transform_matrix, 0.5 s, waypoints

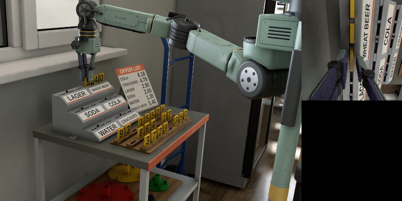R 885 39 173, 0 0 -100, -99 -17 0, 16. Base. Camera -98 968 485, 57 -77 -28, -80 -60 5
matrix: 0.170 -0.985 -0.004 0.885 -0.985 -0.170 0.001 0.039 -0.002 0.004 -1.000 0.173; gripper: 0.016
base: 0.000 0.000 0.000

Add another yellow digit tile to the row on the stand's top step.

matrix: 0.171 -0.985 -0.002 0.843 -0.985 -0.171 0.002 0.012 -0.002 0.001 -1.000 0.203
